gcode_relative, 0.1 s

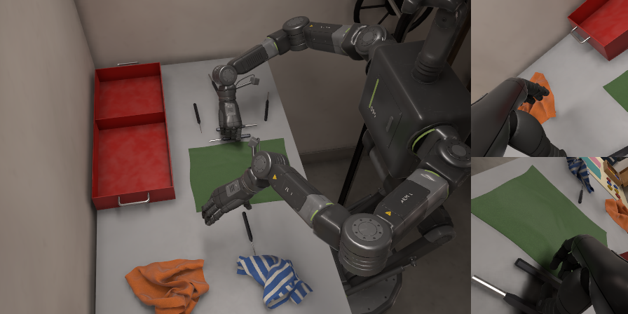R 426 -277 14, -1 1 -100, 0 100 1, 11, tips 17 28 106, 17 66 108, 6 43 74, -10 40 66, -22 39 59. L 520 111 163, 0 0 -100, -100 0 0, 96, tips 15 12 123, 21 -106 124, 4 -106 125, -13 -107 122, -28 -104 102. Base. Camera 622 759 1234, -12 -61 -79, -98 18 0

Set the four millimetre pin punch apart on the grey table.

T1 G91 G1 X-0.1 Y0.4 Z-2.4 A0.0 B0.0 C0.0 S11.7
